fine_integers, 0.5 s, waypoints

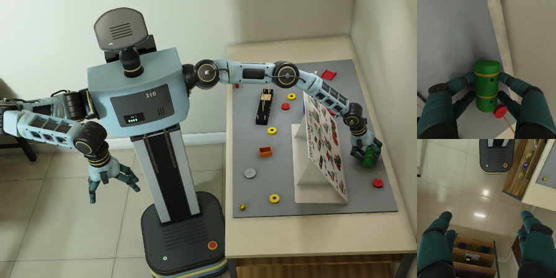R 432 -131 1202, 0 0 -100, 0 100 0, 112, tips 19 -66 131, 19 66 131, -19 66 131, -19 -66 131. L 272 797 822, 21 31 -93, 54 75 37, 36, tips 19 26 130, 19 -26 130, -19 -26 130, -19 27 130. Base. Camera 1291 88 2213, -69 7 -72, 22 97 -13
43244,-13052,120237,-4,-31404,3,11170,1858,-6586,13115,1857,6571,13121,-1857,6571,13121,-1857,-6570,13121,27197,79742,82161,9086,28387,5555,3621,1857,2645,13045,1857,-2595,13042,-1857,-2581,13041,-1857,2680,13044,0,0,0

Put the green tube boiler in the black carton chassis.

43316,-12886,120227,-4,-31404,31,11170,1858,-6583,13117,1857,6567,13123,-1857,6567,13123,-1857,-6567,13123,26914,79818,83828,9090,28400,5524,2016,1857,1553,12804,1857,-1097,12675,-1857,-1087,12675,-1857,1059,12680,-18,10,3
